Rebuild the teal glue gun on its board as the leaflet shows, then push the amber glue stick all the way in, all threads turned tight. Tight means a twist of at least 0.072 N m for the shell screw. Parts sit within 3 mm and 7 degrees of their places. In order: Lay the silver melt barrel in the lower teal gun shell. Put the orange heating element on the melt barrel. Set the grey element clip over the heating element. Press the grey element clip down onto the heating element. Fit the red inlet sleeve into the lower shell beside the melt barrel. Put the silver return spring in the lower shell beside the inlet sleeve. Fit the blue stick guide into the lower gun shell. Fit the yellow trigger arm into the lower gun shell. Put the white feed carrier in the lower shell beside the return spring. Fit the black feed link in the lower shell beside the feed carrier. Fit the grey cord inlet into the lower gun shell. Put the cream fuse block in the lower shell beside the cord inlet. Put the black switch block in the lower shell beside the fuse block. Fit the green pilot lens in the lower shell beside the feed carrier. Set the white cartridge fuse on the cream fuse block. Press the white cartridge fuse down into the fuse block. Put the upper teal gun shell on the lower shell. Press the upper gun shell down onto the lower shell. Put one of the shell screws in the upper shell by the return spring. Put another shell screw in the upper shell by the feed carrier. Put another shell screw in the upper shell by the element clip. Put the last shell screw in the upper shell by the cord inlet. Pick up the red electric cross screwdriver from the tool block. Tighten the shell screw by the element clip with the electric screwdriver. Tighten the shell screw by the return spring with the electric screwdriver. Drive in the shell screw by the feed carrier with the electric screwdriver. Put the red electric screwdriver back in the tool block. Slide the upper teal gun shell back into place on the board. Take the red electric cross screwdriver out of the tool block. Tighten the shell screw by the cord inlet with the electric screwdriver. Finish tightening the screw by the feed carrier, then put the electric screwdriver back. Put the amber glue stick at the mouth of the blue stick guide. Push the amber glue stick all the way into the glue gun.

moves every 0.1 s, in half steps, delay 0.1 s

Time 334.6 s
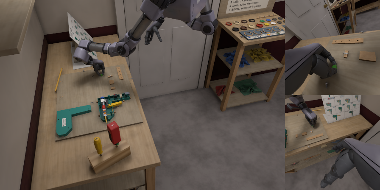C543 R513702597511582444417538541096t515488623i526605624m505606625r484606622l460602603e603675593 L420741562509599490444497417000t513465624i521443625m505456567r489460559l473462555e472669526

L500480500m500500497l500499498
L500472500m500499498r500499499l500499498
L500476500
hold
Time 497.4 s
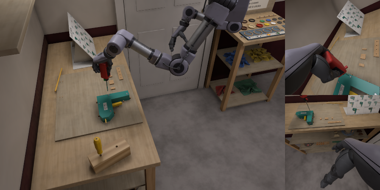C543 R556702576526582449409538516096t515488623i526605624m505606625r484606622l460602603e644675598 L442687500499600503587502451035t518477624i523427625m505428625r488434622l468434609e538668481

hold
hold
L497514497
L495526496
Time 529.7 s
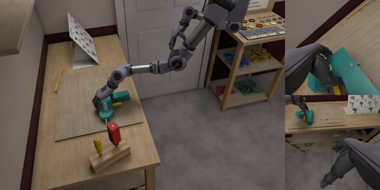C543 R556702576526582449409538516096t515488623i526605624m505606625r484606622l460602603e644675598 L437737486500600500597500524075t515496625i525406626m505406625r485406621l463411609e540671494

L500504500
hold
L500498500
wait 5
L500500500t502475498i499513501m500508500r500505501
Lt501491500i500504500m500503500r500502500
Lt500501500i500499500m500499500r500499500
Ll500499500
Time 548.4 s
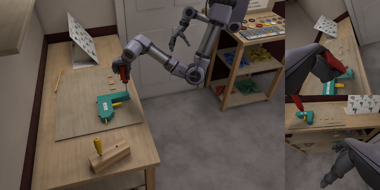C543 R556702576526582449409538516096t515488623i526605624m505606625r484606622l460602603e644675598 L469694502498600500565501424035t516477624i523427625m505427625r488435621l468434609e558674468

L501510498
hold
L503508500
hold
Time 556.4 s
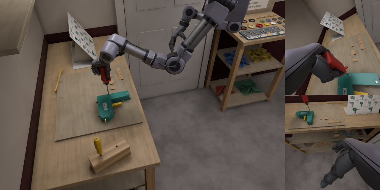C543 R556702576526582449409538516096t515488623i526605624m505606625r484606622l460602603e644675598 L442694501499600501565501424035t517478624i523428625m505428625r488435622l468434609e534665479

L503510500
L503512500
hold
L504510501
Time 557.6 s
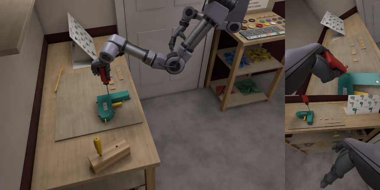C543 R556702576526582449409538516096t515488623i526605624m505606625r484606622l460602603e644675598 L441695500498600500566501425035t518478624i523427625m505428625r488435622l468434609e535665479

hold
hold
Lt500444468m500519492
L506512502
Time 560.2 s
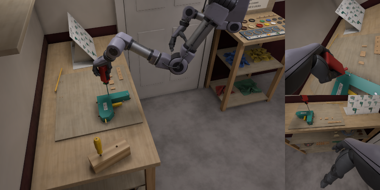C543 R556702576526582449409538516096t515488623i526605624m505606625r484606622l460602603e644675598 L442693501499600500589501455035t509476623i523428625m505425625r488435621l468434609e540670485

L499498502
Li497537484m500523491
L499498502
hold
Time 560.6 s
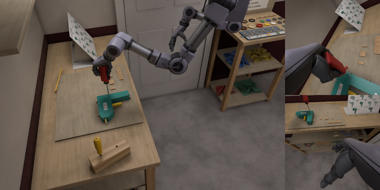C543 R556702576526582449409538516096t515488623i526605624m505606625r484606622l460602603e644675598 L442693501499600500589501455035t515477624i523428625m505427625r488435621l468434609e540670485

hold
hold
L506484468500490500500
L512470434500476500500
L518468402500466500500
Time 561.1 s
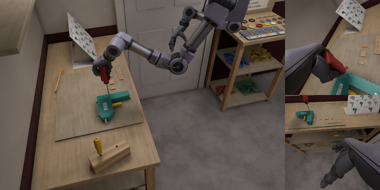C543 R556702577526582449409538516096t515488623i526605624m505606625r484606622l460602603e644675598 L442692499499600500590501457035t515477624i523428625m505427625r488435621l468434609e540670483

L523474388500460500500
L525480376500456500500
L525484373500454500500
L525486376498454499500
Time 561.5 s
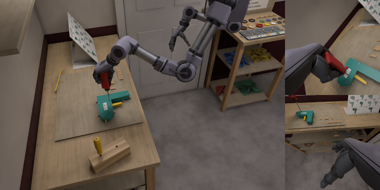C543 R556702576526582449409538516096t515488623i526605624m505606625r484606622l460602603e644675599 L447686476499600499599501485035t515477624i523428625m505427625r488435621l468434609e547667463

L525488379500456500500
L524490378500456500500
L525492373500456500500
L524494378500456500500
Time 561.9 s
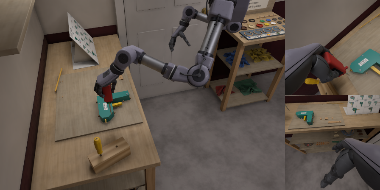C543 R556702576526582449409539516096t515488623i526605624m505606625r484606622l460602603e644675599 L453684448499600499598501519035t515477624i523428625m505427625r488435621l468434609e556656440

L524496378498456499500
L524500378498456499500
L524504383500458500500
L521512402500464500500
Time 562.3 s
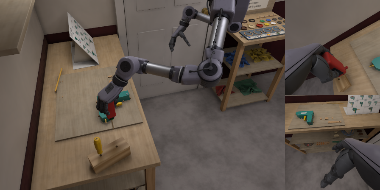C543 R556702576526582449409538516096t515488623i526605624m505606625r484606622l460602603e644675599 L458684422500600499587500550035t515477624i523428625m505427625r488435621l468434609e562639424

L514516425499472502500
L508512460499484502500
hold
L500498500498500499500
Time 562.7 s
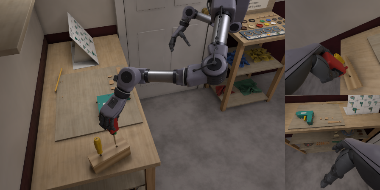C543 R556702576526582449409538516096t515488623i526605624m505606625r484606622l460602603e644675598 L462687405500600499575501566035t515477624i523428625m505427625r488435621l468434609e564633421

L499500502
hold
hold
hold
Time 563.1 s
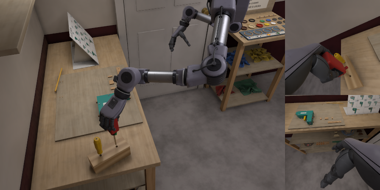C543 R556702577526582449409538516096t515488623i526605624m505606625r484606622l460602603e644675598 L462687405500600499575501567035t515477624i523428625m505427625r488435621l468434609e563634421

L500502500
L500506500
L500508500
L499508502
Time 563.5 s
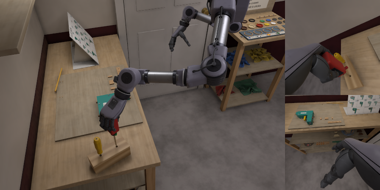C543 R556702576526582449409538516096t515488623i526605624m505606625r484606622l460602603e644675598 L462688405500600498575501566035t515477624i523428625m505427625r488435621l468434609e564635422

L500510500
L498508499
L498506499
L500508500
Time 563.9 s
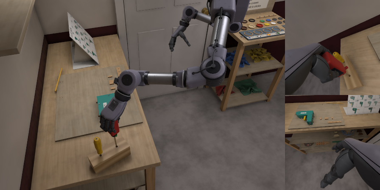C543 R556702576526582449409538516096t515488623i526605624m505606625r484606622l460602603e644675598 L462690405500600499575501566035t515477624i523428625m505427625r488435621l468434609e563638423

L500506500
hold
hold
hold
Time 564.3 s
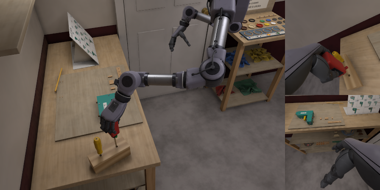C543 R556702576526582449409538516096t515488623i526605624m505606625r484606622l460602603e644675598 L462692406500600499575501566035t515477624i523428625m505427625r488435621l468434609e563640424

L500516500
L500534500
L500542500
L498540499
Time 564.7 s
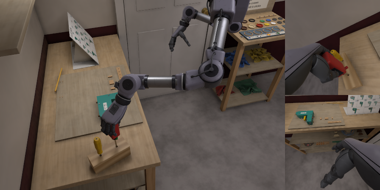C543 R556702577526582449409538516096t515488623i526605624m505606625r484606622l460602603e644675598 L462697406501600499575500566035t515477624i523428625m505427625r488435621l468434609e563643426

L498540499
L500536500
L500520500
L500506500
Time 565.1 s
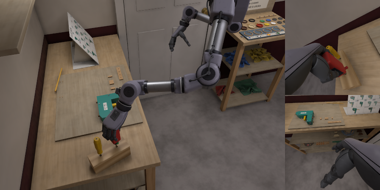C543 R556702577526582449409538516096t515488623i526605624m505606625r484606622l460602603e644675598 L462705406501600499575500566035t515477624i523428625m505427625r488435621l468434609e562650432

hold
hold
L498500499t509454480i498529490m500518494
Lt503483496i499510498m500506498
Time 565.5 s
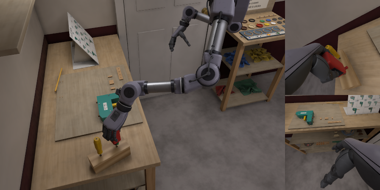C543 R556702576526582449409538516096t515488623i526605624m505606625r484606622l460602603e644675598 L462706406500600499575501566035t515477624i523428625m505427625r488435621l468434609e562650432

Lt499500500i500499500m500499500
Lt498500500r500499500l500499500
Lm500499500r500498500l500498500
Lt500499499i500499500m500499500r500498500
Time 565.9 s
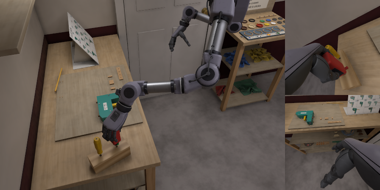C543 R556702576526582449409538516096t515488623i526605624m505606625r484606622l460602603e644675598 L462706405500600499575501566040t515480625i523425626m505425625r488435621l468433609e562651433

Lt500501499i500497500m500497500r500496500l499497500
Lt501505499i501494500m500494500r499491500l498492500
Lt501510500i501492500m500491500r499488500l498489500
Lt500510500i501491500m500490500r499487500l498488500
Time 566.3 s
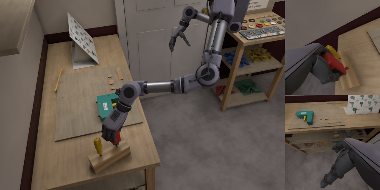C543 R556702576526582449409538516096t515488623i526605624m505606625r484606622l460602603e644675598 L462706405500600498575501566048t515483624i523421626m505420625r487427621l466427609e562651432

Lt500509501i501490500m500489500r499488500l498489500
Li501494500m500494500
Lt500502500i500498500m500498500l499496500
Li500501500m500501500l500499500
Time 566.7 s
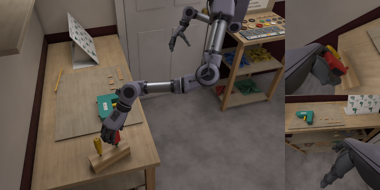C543 R556702576526582449409538516096t515488623i526605624m505606625r484606622l460602603e644675598 L462706405500600498575501566069t515494624i524411626m505409625r486413621l463413609e562651432

Li500502500m500502500
Li500502500m500503500
Lm500503500
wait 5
L500498500
L500484500
L500468500
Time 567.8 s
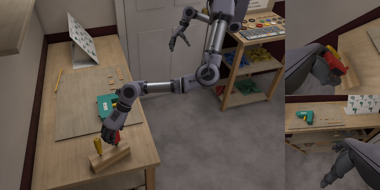C543 R556702576526582449409538516096t515488623i526605624m505606625r484606622l460602603e644675598 L462706405500600498575501566066t515494624i524413626m505413625r486413621l464413609e562651432

L500450500
L500438500
L500426500
L500426500
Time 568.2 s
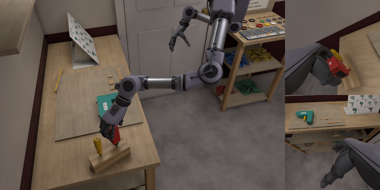C543 R556702576526582449409538516096t515488623i526605624m505606625r484606622l460602603e644675598 L462696406500600498575501567066t515494624i524413626m505413625r486413621l464413609e563643426

L500454500
hold
L502500501
hold
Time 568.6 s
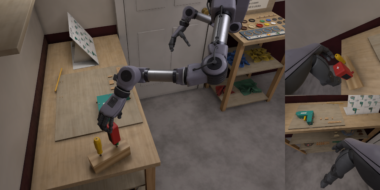C543 R556702576526582449409538516096t515488623i526605624m505606625r484606622l460602603e644675598 L462686406500600498575501566066t515494624i524413626m505413625r486413621l464413609e564633420

hold
hold
Lt500502500i500498500m500505499r500501500
Lt500507501i501492501m500522490r501515496l502507501
Lt500514500i501486500m500536472r503535481l506531496
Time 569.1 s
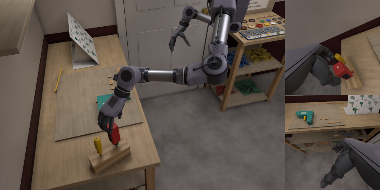C543 R556702576526582449409538516096t515488623i526605624m505606625r484606622l460602603e644675598 L462686406500600498575501566065t515494624i524412626m505414625r486413621l464413609e564632420

Lt500515499i501486499m500534460r503542458l510548474
Lt500511498m500519463r502528455l507538453
Ll502514460
Ll499499480
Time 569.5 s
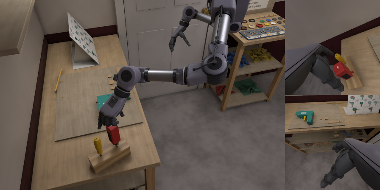C543 R556702576526582449409538516096t515488623i526605624m505606625r484606622l460602603e644675598 L462686406500600498575501566069t515511623i526397625m505455584r489459581l474463582e564632420

Lm500500497r500500494l500499493
hold
Ll500500498
hold
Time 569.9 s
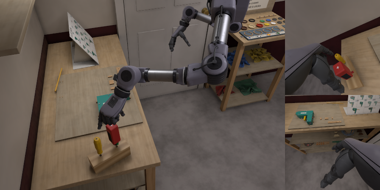C543 R556702576526582449409538516096t515488623i526605624m505606625r484606622l460602603e644675598 L462686406500600498575501566071t515512623i526397625m505456575r489460567l473463560e564632420

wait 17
L488498529t500493501i500501500
L476500558502498501500t500490501i499505500
L466522585502496501500t500488501i499507500
L461546594t500490499i499507499
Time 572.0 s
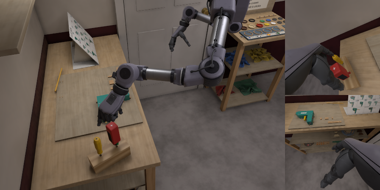C543 R556702576526582449409538516096t515488623i526605624m505606625r484606622l460602603e644675598 L459686411500600499574501567062t515506624i525402627m505456575r489460566l473462560e561640425

L460568598501498498500t500489494
L465580589t501489489i500505496
L469592579500496500500t501490486i500507493
L475600566t500491490i499509489
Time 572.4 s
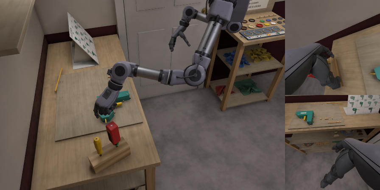C543 R556702576526582449409538516096t515488623i526605624m505606625r484606622l460602603e644675598 L451699431501600500573499568042t515491618i524411625m505456575r489460566l473462560e551662450

L480606551t500491495i500509487
L486610538t500490498i500509491
L492600522t500494500i499509496
L498582509t500496500i499510499
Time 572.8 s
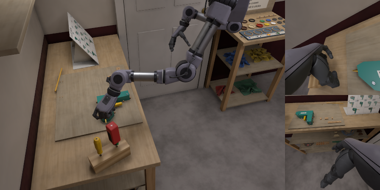C543 R556702576526582449409538516096t515488623i526605624m505606625r484606622l460602603e644675598 L447721443501600500572499569024t516479608i524423610m505456575r489460566l473462560e546669469

L500544500t500499500i500505500
Li500505500
Li500504500
Lt500499500
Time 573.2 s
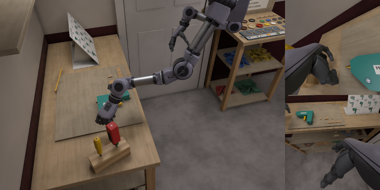C543 R556702576526582449409538516096t515488623i526605624m505606625r484606622l460602603e644675598 L446732445500600500572500569016t516475608i523432610m505456575r489460566l473462560e544669473

Lt500497500
Lt500498499i500502499
Lt500491497i499509496m500500497r500500498l500500498
L500500497t500499500i500499500m500500499r500500499l500500499
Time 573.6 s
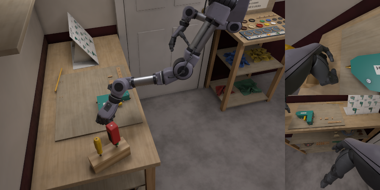C543 R556702576526582449409538516096t515488623i526605624m505606625r484606622l460602603e644675598 L446732444500600500572500569012t516473608i522436609m505456575r489460566l473462560e544669473

Lm500500501r500500501l500500501
Li500495502r500500501l500500501
Lm500500501
hold
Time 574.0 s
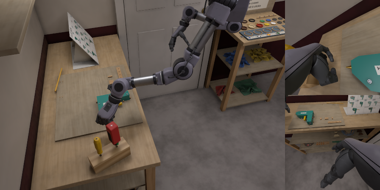C543 R556702576526582449409538516096t515488623i526605624m505606625r484606622l460602603e644675598 L446732444500600500572500569011t516472608i522436609m505456574r489460566l473462560e544669473

B503500498
B510500492
B522500483
B534499474
B544498467
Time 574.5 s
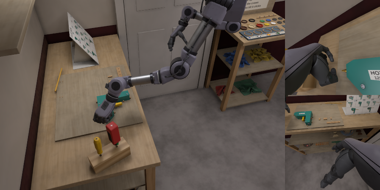C543 R553702578525582449410539518096t515488623i526605624m505606625r484606622l460602603e641675598 L440732449500600500574500568011t516472608i522436609m505456574r489460566l473462560e538669476

B552498460
B558497455
B563497452
B566496450
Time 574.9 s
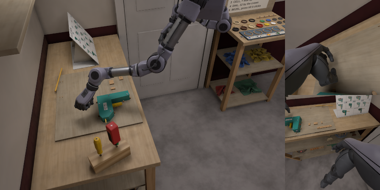C543 R536702591518582446412538528096t515488623i526605624m505606625r484606622l460602603e626675601 L408732475500600500581500559011t516472608i522436609m505456574r489460566l473462560e509669490

B566496449
B564496450
B560497454
B556498458
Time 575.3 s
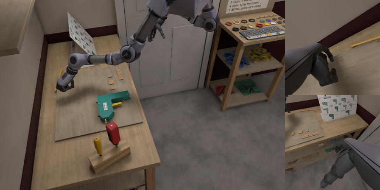C543 R516702610510582444417538541096t515488623i526605624m505606625r484606622l460602603e607675606 L373732515500600500589500546011t516472608i522436609m505456574r489460566l473462560e475669515

B547498464
B536498472
B526499479
B515500488
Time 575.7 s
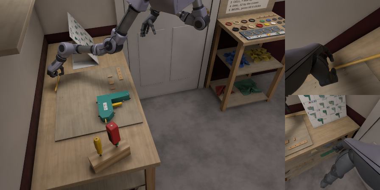C543 R503702626504582443422538550096t515488623i526605624m505606625r484606622l460602603e593675612 L350732547500600500593500536011t516472608i522436609m505456574r489460566l473462560e452669536

hold
hold
hold
hold
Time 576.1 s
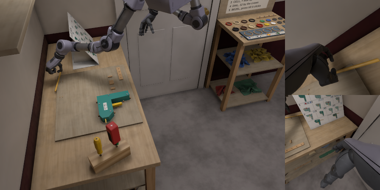C543 R502702629503582443424539552096t515488623i526605624m505606625r484606622l460602603e591675613 L347732553500600500594500534011t516472608i522436609m505456574r489460566l473462560e448669540

hold
hold
L501528502
L502552507
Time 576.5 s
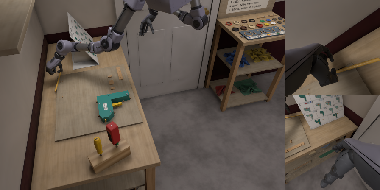C543 R502702629503582443424538552096t515488623i526605624m505606625r484606622l460602603e591675613 L347732553500600500594500534011t516472608i522436609m505456574r489460566l473462560e448669540

L504540507
L501516502
hold
hold
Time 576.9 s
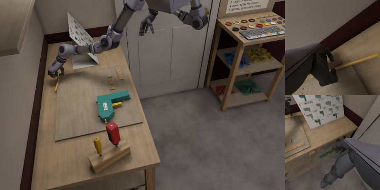C543 R502702629503582443424538552096t515488623i526605624m505606625r484606622l460602603e591675613 L347739554500600500594500533011t516472608i522436609m505456574r489460566l473462560e447669544

L500514500502498501500
L499528498
L499532498500498500500
L498526499
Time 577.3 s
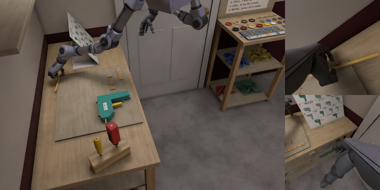C543 R502702629503582443424538552096t515488623i526605624m505606625r484606622l460602603e591675613 L347742554500600501594500534011t516472608i522436609m505456574r489460566l473462560e446668545

L500518500
L501512498
L500506500
hold
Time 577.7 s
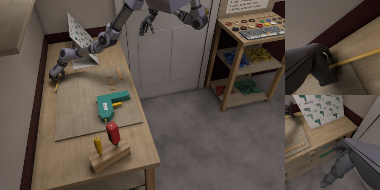C543 R502702629503582443424538552096t515488623i526605624m505606625r484606622l460602603e591675613 L347747554500600500594500535011t516472608i522436609m505456574r489460566l473462560e444667548

hold
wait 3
L502500499
hold
hold
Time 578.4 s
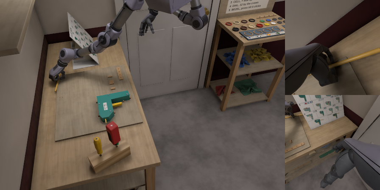C543 R502702629503582443424538552096t515488623i526605624m505606625r484606622l460602603e591675613 L347747554500600500594500535011t516472608i522436609m505456574r489460566l473462560e444667548

hold
hold
L500502500
hold
L500502500
hold
Lt499500501
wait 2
Lt500496500i500503500
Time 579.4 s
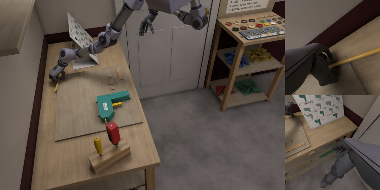C543 R502702629503582443424538552096t515488623i526605624m505606625r484606622l460602603e591675613 L347747554500600500594500535011t515472608i522436609m505456574r489460566l473462560e444667548

Lt500495500i499505500
hold
Li500499500
L502504501t500498500
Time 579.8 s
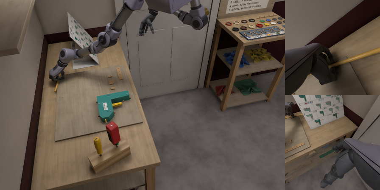C543 R501702629503582443424538552096t515488623i526605624m505606625r484606622l460602603e591675613 L347747554500600500594500535005t515467608i522439610m505456574r489460566l473462560e444667548

Li500499500
Lt500498501
Lt500498501
Lt500497501
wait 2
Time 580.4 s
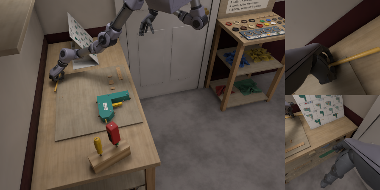C543 R502702629503582443424538552096t515488623i526605624m505606625r484606622l460602603e591675613 L347747554500600500594500535003t515465608i522437610m505456574r489460566l473462560e444667548

L502502501
Lt501498501
hold
Lt501498500
Lt500498500
